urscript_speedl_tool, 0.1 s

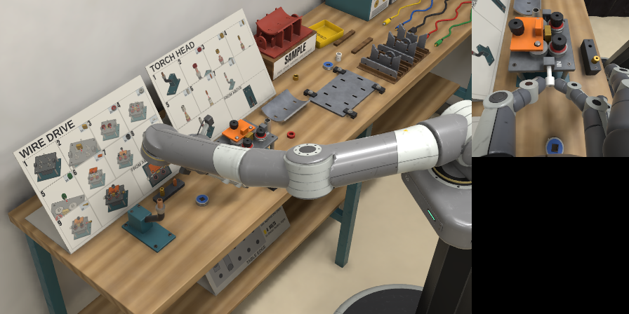R -29 1270 1383, 54 65 54, 71 0 -70, 11, tips 0 -19 176, 30 94 176, 0 15 178, -30 95 176. Base. Camera 2221, 0 68 74, 100 0 0

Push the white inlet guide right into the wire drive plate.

speedl(in_tool([0.040, -0.006, 0.043, 0.00, 0.00, 0.00]), a=5)
rq_move(255)
set_thumb([0.000, 0.000, 0.000])
set_index([0.000, 0.000, 0.000])
set_middle([0.000, 0.000, 0.000])
set_ring([0.000, 0.000, 0.000])
set_base([0.000, 0.000, 0.00])
